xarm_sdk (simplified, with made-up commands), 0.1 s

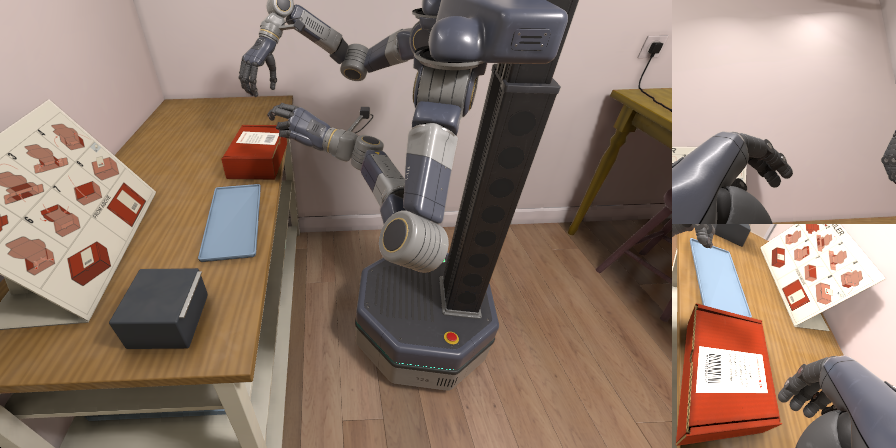R 572 -150 934, 1 2 -100, 49 87 3, 60, tips 15 10 124, 21 84 125, 4 84 125, -13 84 121, -28 86 109. L 446 74 925, 77 -53 -34, -55 -31 -77, 55, tips 15 -12 124, 24 -82 125, 7 -82 126, -10 -41 66, -21 -39 59. Base. Camera 177 931 1310, 13 -77 -63, -99 -15 -2
right.set_servo_cartesian([571.6, -150.4, 934.3, 178.5, 0.1, 150.7])
right.set_gripper_position(527)
right.move_thumb(14.8, 9.6, 124.3)
right.move_index(20.9, 84.1, 125.3)
right.move_middle(4.0, 84.0, 125.2)
right.move_ring(-12.7, 84.1, 121.5)
right.move_little(-27.5, 86.4, 108.9)
left.set_servo_cartesian([446.4, 73.7, 924.8, -113.7, -32.3, -111.4])
left.set_gripper_position(489)
left.move_thumb(15.0, -11.6, 124.3)
left.move_index(24.0, -81.8, 125.1)
left.move_middle(6.6, -81.9, 125.6)
left.move_ring(-10.1, -40.7, 66.0)
left.move_little(-21.2, -39.4, 59.3)
base.move(0.0, 0.0, 0.0)

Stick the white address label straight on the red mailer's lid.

right.set_servo_cartesian([572.6, -154.8, 935.6, 178.7, 0.1, 150.7])
right.set_gripper_position(525)
right.move_thumb(15.4, 9.7, 124.3)
right.move_index(20.9, 83.5, 125.2)
right.move_middle(3.9, 83.8, 125.2)
right.move_ring(-12.6, 84.3, 121.5)
right.move_little(-27.4, 86.4, 109.0)
left.set_servo_cartesian([446.7, 73.9, 924.4, -113.7, -32.3, -111.3])
left.set_gripper_position(487)
left.move_thumb(15.1, -12.4, 124.2)
left.move_index(24.0, -81.9, 125.5)
left.move_middle(6.5, -81.9, 125.5)
left.move_ring(-10.2, -40.8, 65.8)
left.move_little(-20.9, -39.5, 59.3)
base.move(-0.1, 0.0, 0.0)
